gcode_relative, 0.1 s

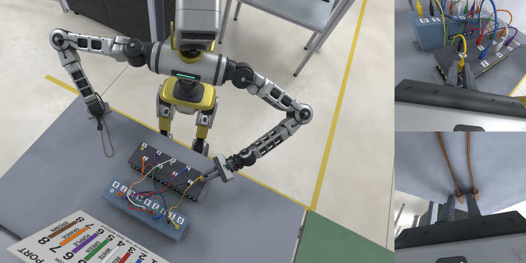R 173 -421 15, -34 -26 -91, 60 -80 0, 25. L 423 159 113, 48 -77 -42, -85 -53 0, 12. Base. Camera 717 92 1102, -46 0 -89, -19 98 9

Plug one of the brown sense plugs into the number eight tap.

T1 G91 G1 X0.2 Y0.0 Z-0.4 A-0.1 B0.1 C0.0 S0.4
T2 G91 G1 X0.0 Y0.0 Z0.0 A0.0 B0.0 C0.0 S0.2
